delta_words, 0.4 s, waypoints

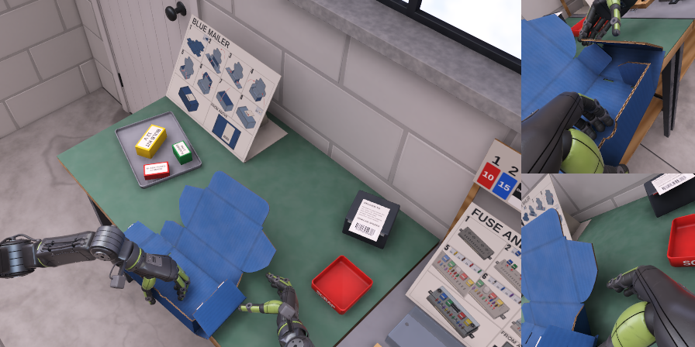R -7 1095 532, -77 41 49, 59 17 79, 96, tips 15 -10 124, 21 100 126, 4 104 125, -12 104 122, -28 101 104. L -234 1141 541, 4 96 -26, -98 -2 -22, 53, tips 16 -10 124, 21 -78 125, 4 -78 124, -12 -71 120, -28 -76 109. Base. Camera 2012, 0 77 64, 100 0 0

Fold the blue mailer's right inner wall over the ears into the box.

R left 26 up 2 away 24 ccw 9 tipleft 13 close 1t500500500i500503499m500500500r500501500l500502499 L left 2 down 10 near 2 tipnear 1 tipleft 1 close 1t500498500i500501500m500498501r500497502 B501499500
